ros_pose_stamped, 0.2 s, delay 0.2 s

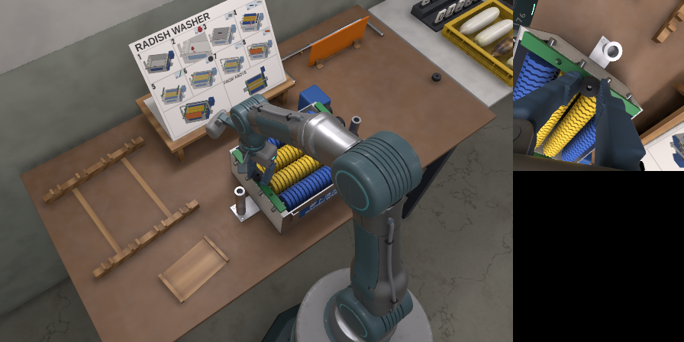R 472 78 151, -1 -1 -100, 88 48 -1, 29. Base. Camera -79 342 1172, 46 -23 -86, -44 -90 0
pose: {position: {x: 0.4718, y: 0.0777, z: 0.1512}, orientation: {x: -0.512, y: -0.859, z: 0.007, w: 0.002}}
gripper: {position: 0.0289}
base: {forward: 0.0000, left: 0.0000, turn_left: 0.000}

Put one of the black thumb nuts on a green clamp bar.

pose: {position: {x: 0.4704, y: 0.0643, z: 0.1490}, orientation: {x: -0.852, y: -0.523, z: 0.004, w: 0.003}}
gripper: {position: 0.0264}
base: {forward: 0.0000, left: -0.0001, turn_left: 0.000}
